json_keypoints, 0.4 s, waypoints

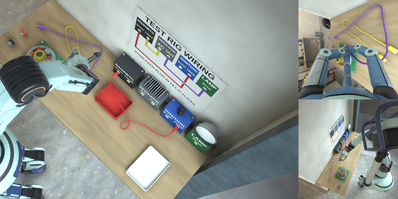R 284 409 133, -22 73 -65, 8 -65 -76, 2, tips 0 -5 139, 10 3 142, -12 3 143. Base. Camera 361 -276 1476, 16 34 -92, 99 -4 16
{"arm": {"points": [310.0, 321.9, 211.2, 283.0, 416.7, 141.7, 284.9, 402.1, 124.7], "thumb": [0.0, -4.7, 139.3], "index": [10.3, 2.6, 142.4], "middle": [-12.1, 2.7, 143.0]}, "base": [0.0, 0.0, 0.000]}

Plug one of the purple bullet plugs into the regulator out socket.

{"arm": {"points": [352.0, 252.9, 214.7, 356.7, 356.1, 151.1, 352.7, 333.0, 123.6], "thumb": [0.0, 1.8, 135.8], "index": [-21.7, -7.4, 115.4], "middle": [22.9, -6.8, 113.5]}}
